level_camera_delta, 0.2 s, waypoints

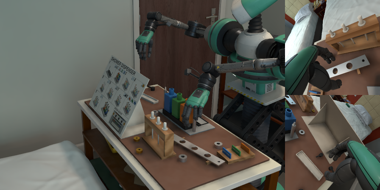R 15 571 1826, 0 100 -1, -54 -1 -84, 37, tips 15 21 124, 24 73 125, 6 73 125, -10 40 67, -21 39 60. L 196 684 1304, -1 100 -1, 64 2 77, 53, tips 15 -13 125, 23 -81 125, 6 -81 125, -10 -40 66, -21 -39 60. Base. Camera 1627, 0 40 92, 100 1 0

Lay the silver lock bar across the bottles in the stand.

R500500500500500500499t500500500i500500499m500499500r499500500l499500500 L507529456500514500499t500500500i500500500m500500500r500500500l501500499 B500500500
